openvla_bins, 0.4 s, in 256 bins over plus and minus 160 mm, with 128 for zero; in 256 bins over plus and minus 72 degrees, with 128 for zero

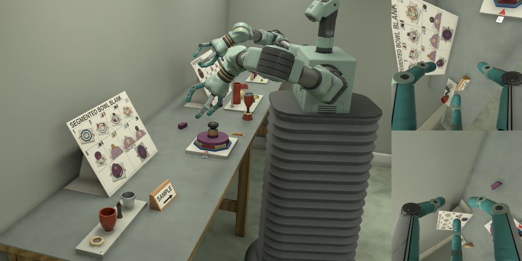R 19 -336 2026, -82 55 15, 53 84 -14, 52, tips 0 -34 146, 29 17 146, -30 17 146. L 13 -80 1546, -57 71 41, 74 23 63, 89, tips 0 53 146, 45 -27 147, -46 -26 146. Base. Camera 778, 1 -93 -37

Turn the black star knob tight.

128 128 128 128 128 128 94 128 128 128 128 128 128 128 128 128 112 126 57 157 98 132 161 128 128 128 128 128 128 128 128 128 128 128 128
